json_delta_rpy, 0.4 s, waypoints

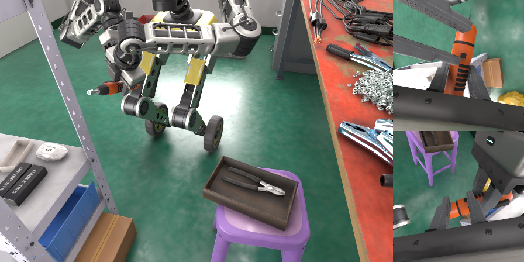R 380 55 699, 42 53 -74, 91 -22 35, 30. L 428 42 672, -21 -49 -85, 29 80 -53, 33. Camera 971 507 1077, -70 -29 -65, -37 93 -1

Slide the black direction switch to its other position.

{"right": {"position": {"x": 5.3, "y": 5.4, "z": -14.8}, "rotation": {"roll": 0.1, "pitch": -0.1, "yaw": 0.0}, "grip": 0.26}, "left": {"position": {"x": 0.0, "y": 0.4, "z": 0.7}, "rotation": {"roll": -0.1, "pitch": 0.0, "yaw": -0.1}, "grip": 0.00}}
